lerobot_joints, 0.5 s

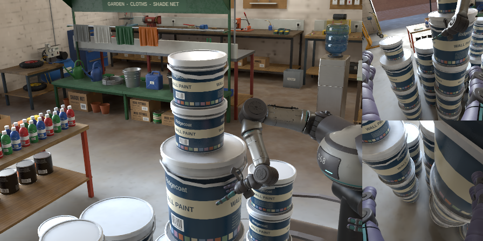R joints 108 21 43 118 47 89 55, 380 -177 1344, 65 -50 -57, -60 -80 0, 83, tips 0 -50 96, 8 49 97, -8 49 97. L joints 161 35 -61 115 54 -102 -82, 220 301 1510, 48 -87 -7, -86 -46 -20, 83, tips 0 50 96, 8 -49 97, -8 -49 97. Torso joints 760. Camera 809 1012 2056, -23 -92 -33, -97 25 -4
{"right_j1.pos": 107.8, "right_j2.pos": 21.1, "right_j3.pos": 43.5, "right_j4.pos": 118.0, "right_j5.pos": 47.1, "right_j6.pos": 89.2, "right_j7.pos": 54.5, "right_grip.pos": 100, "right_thumb_x.pos": 0.0, "right_thumb_y.pos": -49.9, "right_thumb_z.pos": 96.1, "right_index_x.pos": 7.6, "right_index_y.pos": 49.0, "right_index_z.pos": 96.9, "right_middle_x.pos": -7.6, "right_middle_y.pos": 49.0, "right_middle_z.pos": 96.9, "left_j1.pos": 161.2, "left_j2.pos": 35.0, "left_j3.pos": -60.6, "left_j4.pos": 115.2, "left_j5.pos": 54.2, "left_j6.pos": -102.1, "left_j7.pos": -81.6, "left_grip.pos": 100, "left_thumb_x.pos": 0.0, "left_thumb_y.pos": 50.0, "left_thumb_z.pos": 96.0, "left_index_x.pos": 7.6, "left_index_y.pos": -49.4, "left_index_z.pos": 96.7, "left_middle_x.pos": -7.6, "left_middle_y.pos": -49.4, "left_middle_z.pos": 96.7, "t1.pos": 759.6}

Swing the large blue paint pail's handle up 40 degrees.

{"right_j1.pos": 112.3, "right_j2.pos": 23.5, "right_j3.pos": 44.2, "right_j4.pos": 120.3, "right_j5.pos": 49.3, "right_j6.pos": 88.7, "right_j7.pos": 51.7, "right_grip.pos": 100, "right_thumb_x.pos": 0.0, "right_thumb_y.pos": -49.8, "right_thumb_z.pos": 96.1, "right_index_x.pos": 7.6, "right_index_y.pos": 49.0, "right_index_z.pos": 96.9, "right_middle_x.pos": -7.6, "right_middle_y.pos": 49.0, "right_middle_z.pos": 96.9, "left_j1.pos": 161.2, "left_j2.pos": 35.0, "left_j3.pos": -60.6, "left_j4.pos": 115.2, "left_j5.pos": 54.2, "left_j6.pos": -102.1, "left_j7.pos": -81.7, "left_grip.pos": 100, "left_thumb_x.pos": 0.0, "left_thumb_y.pos": 50.0, "left_thumb_z.pos": 96.0, "left_index_x.pos": 7.6, "left_index_y.pos": -49.4, "left_index_z.pos": 96.7, "left_middle_x.pos": -7.6, "left_middle_y.pos": -49.4, "left_middle_z.pos": 96.7, "t1.pos": 759.6}
